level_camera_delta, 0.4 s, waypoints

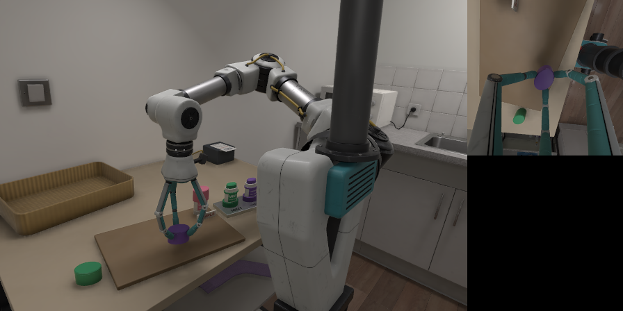R -109 417 626, 0 100 0, 42 0 -91, 39, tips 0 -26 198, 22 14 199, -22 14 199. Camera 497, 2 32 95, 100 -6 0

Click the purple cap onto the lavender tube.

R550436579500502500486t500518495i478485492m523486492
